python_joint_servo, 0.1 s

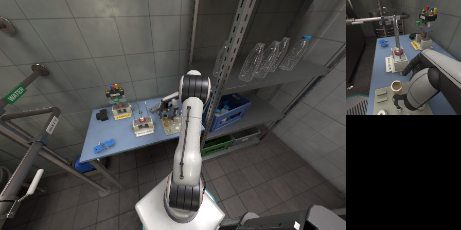R joints 48 36 85 3 112 -120, 473 -241 872, -36 47 -81, 80 60 0, 42, tips 21 22 177, 21 111 178, 9 61 105, -14 57 94, -31 56 84. Torso joints 391. Base. Camera 4 102 1461, 54 -46 -70, -65 -76 0
arm.servo_j([0.841, 0.623, 1.480, 0.051, 1.963, -2.099])
arm.gripper.move(0.042)
arm.move_thumb(0.021, 0.022, 0.177)
arm.move_index(0.021, 0.111, 0.178)
arm.move_middle(0.009, 0.061, 0.105)
arm.move_ring(-0.014, 0.057, 0.094)
arm.move_little(-0.031, 0.056, 0.084)
torso.move(0.391)
base.move(0.000, 0.000, 0.000)

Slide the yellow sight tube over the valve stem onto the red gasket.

arm.servo_j([0.839, 0.608, 1.510, 0.062, 1.941, -2.097])
arm.gripper.move(0.037)
arm.move_thumb(0.021, 0.028, 0.177)
arm.move_index(0.021, 0.106, 0.178)
arm.move_little(-0.030, 0.056, 0.084)
